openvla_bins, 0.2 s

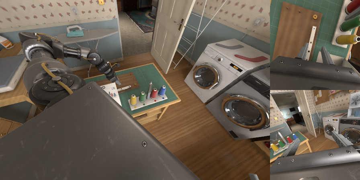R 482 326 311, 26 -74 62, 97 21 -15, 110. L -142 -73 776, 35 42 83, 38 75 -54, 44. Base. Head 43 54. Camera 1547, 0 -59 -81

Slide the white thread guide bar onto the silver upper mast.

128 128 128 128 128 128 255 109 146 152 128 127 126 101 128 128 128 128 128
